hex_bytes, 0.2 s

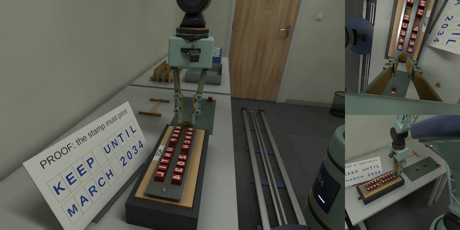R 54 303 623, 0 100 0, -99 0 12, 28. Base. Camera 413, 1 43 90, 100 -3 0

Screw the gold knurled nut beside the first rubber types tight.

8058347FD804807417D71800800800
